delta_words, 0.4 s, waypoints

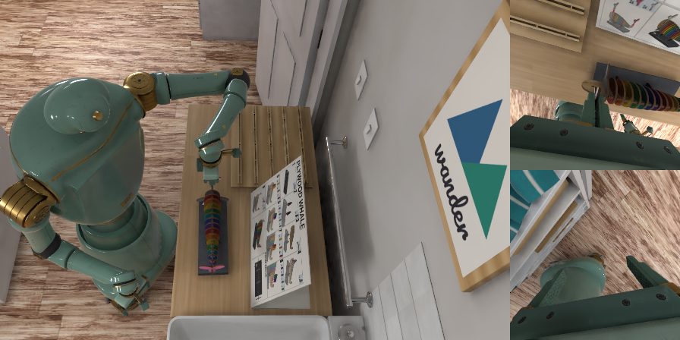R -349 1591 431, 0 100 0, -52 0 -86, 110. L -79 1243 738, 0 100 0, 5 0 -100, 4. Base. Camera 2200, 4 85 53, 100 -5 0

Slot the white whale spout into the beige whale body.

R right 0 L down 13 tipaway 0 close 4 B500500500
